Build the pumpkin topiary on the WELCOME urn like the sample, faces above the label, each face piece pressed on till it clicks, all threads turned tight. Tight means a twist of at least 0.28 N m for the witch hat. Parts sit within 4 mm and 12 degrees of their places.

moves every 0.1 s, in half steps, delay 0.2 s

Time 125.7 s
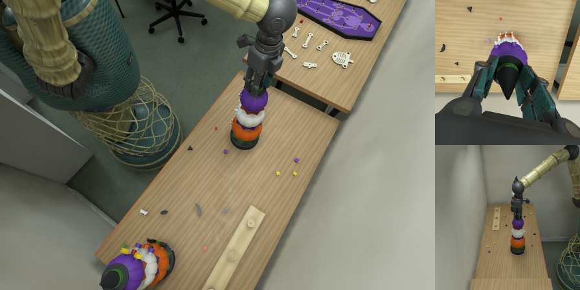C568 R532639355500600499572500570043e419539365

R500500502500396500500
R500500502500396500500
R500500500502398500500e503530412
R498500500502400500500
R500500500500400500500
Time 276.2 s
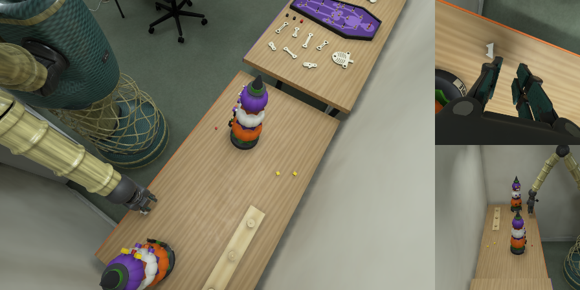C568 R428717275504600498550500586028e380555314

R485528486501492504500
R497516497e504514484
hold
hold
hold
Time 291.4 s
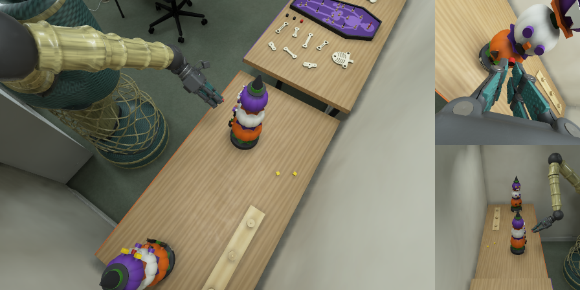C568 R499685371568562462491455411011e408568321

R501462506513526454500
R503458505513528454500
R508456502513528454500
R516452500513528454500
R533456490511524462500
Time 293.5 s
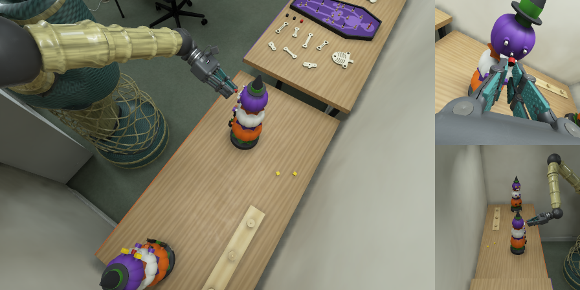C568 R511662366571545446449479416011e408569318

hold
hold
hold
hold
R502498500500500502500
R504498499
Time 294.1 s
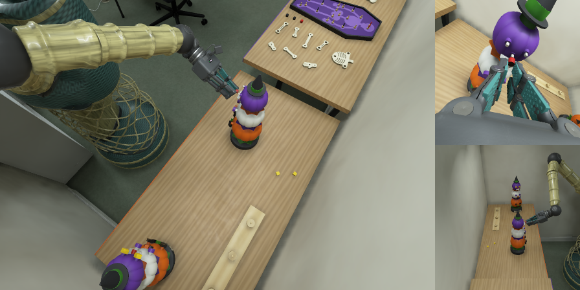C568 R511661365569551449455475414011e405569316

R507500498
R507500496
R509500496
R509500496
R509500496
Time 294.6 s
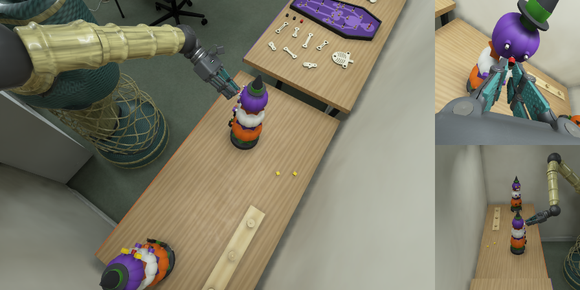C568 R513661365568552449455475414011e406569316

R507498496
R507500498
hold
hold
R502500499
R502500499500500500510
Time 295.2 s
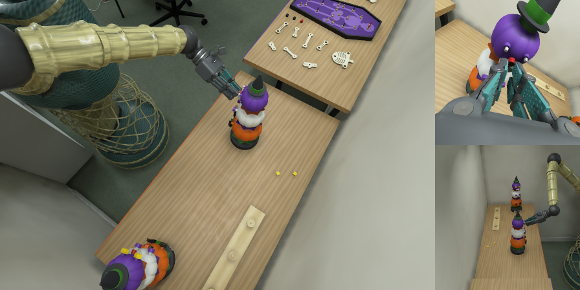C568 R514661364568552449455475414011e406569316

R502500499500502500506
hold
R500500502500500500500
R498500501
R488500505
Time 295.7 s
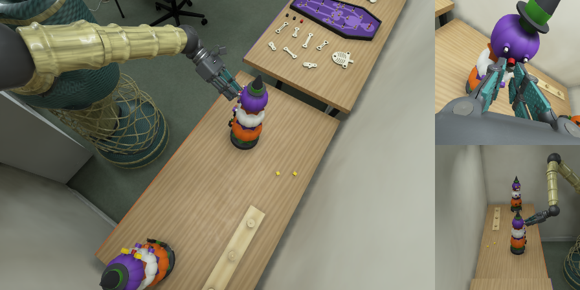C568 R514661364568552448454475415017e406569317

R476500513
R457498516500498502500
R442500511499496504500
R449500473497492505500
R471502433494488509500
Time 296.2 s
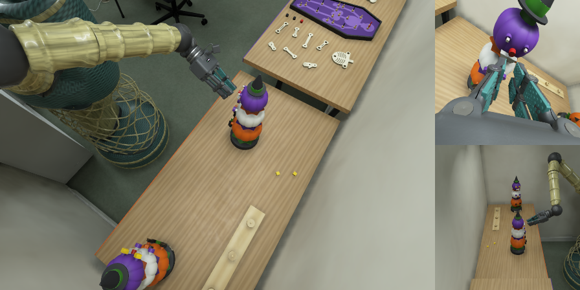C568 R507661366568552449456474414017e404568316

R493506402493484513500
R508508391492480515500
R517506393491478519500
R524506401489476520509
R530506409487472520500
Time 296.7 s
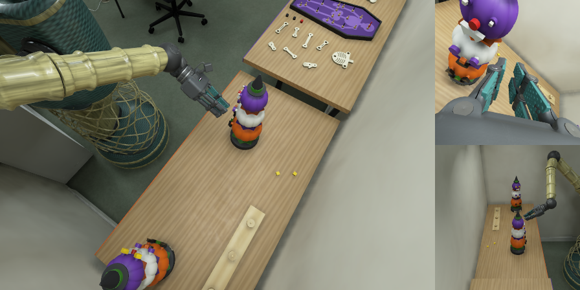C568 R503663345569557456472465411017e389571299

R530508417489472522500
R532508427489472522500
R533508438487472521500
R535510447487470521500
R538510454489470522500
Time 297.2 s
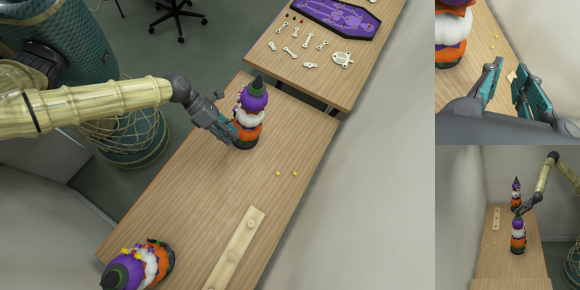C568 R511665322566567467503453412026e377577288

R538512460489472522500
R539514464487472521500
R540514471487472520500
R541516473487472521500
R544520478487470521500
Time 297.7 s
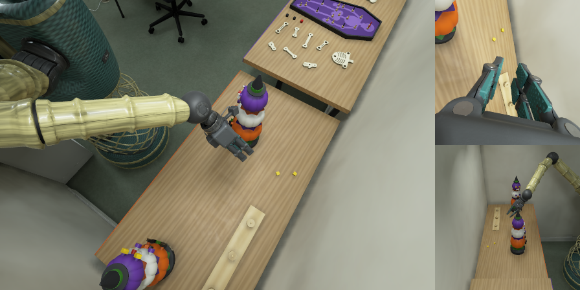C568 R521669310559577476536448423026e380578289

R548524481487470521500
R549528485487468521500
R550530489486466523500
R549532491484466523500
R550536496484464525500
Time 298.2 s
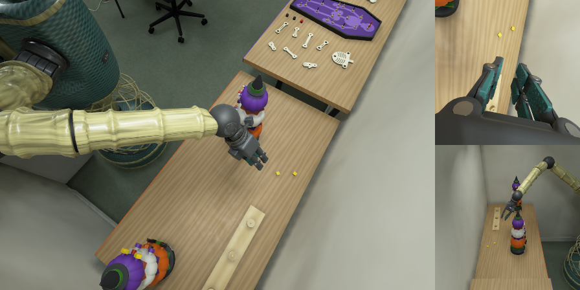C568 R534676304548586482566451443026e393586290

R550540498484464525500
R549544500484462525500
R549548502483462527500
R549550503483462527500
R550556506483460527500
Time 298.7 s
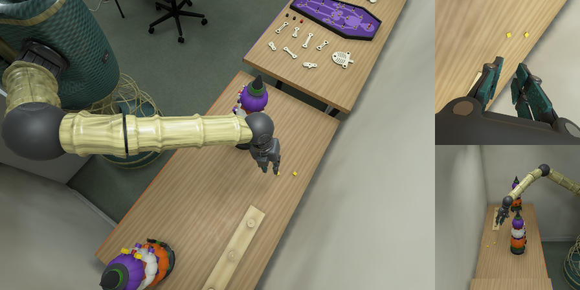C568 R547687303531593483591465477026e413597296

R550562506483460527500
R550572508484462525500
R551582510484466523500
R543588508487472520500
R533586508490480514500
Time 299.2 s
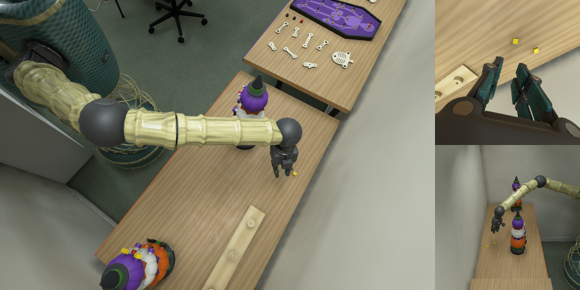C568 R561704304514597478598490515026e435615310

R518564502492488506500
R508540502495494503500
R502514500
hold
hold
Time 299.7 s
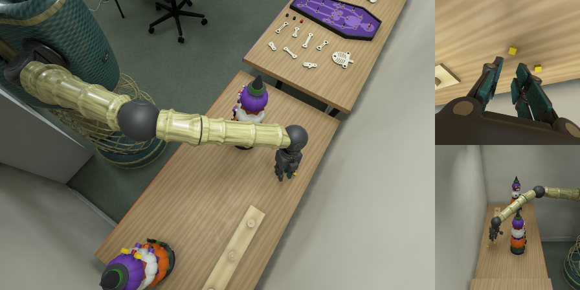C568 R567721306507596473596501528026e447632321

hold
hold
R500512502
R500524500
R500540500e504514507
R500544500e504516507
